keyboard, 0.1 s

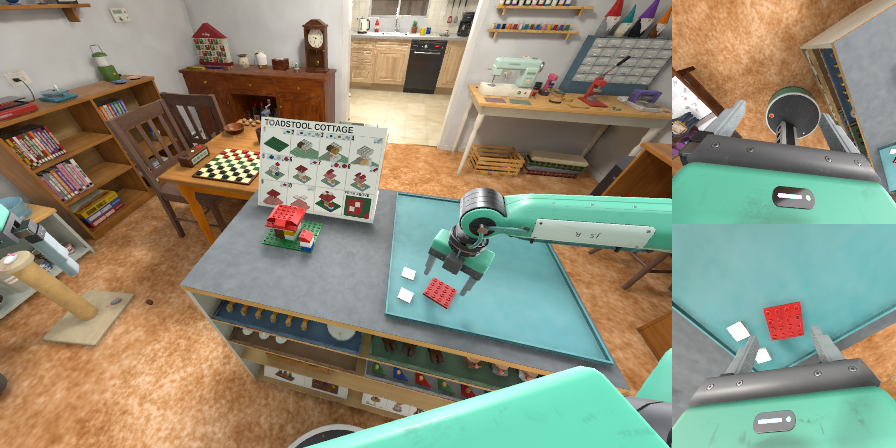R 262 494 334, 0 100 0, 76 0 -65, 78. L -449 296 188, 0 100 -1, 81 0 58, 110. Base. Camera 560, 0 68 73, 100 0 0

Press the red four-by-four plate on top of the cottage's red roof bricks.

-
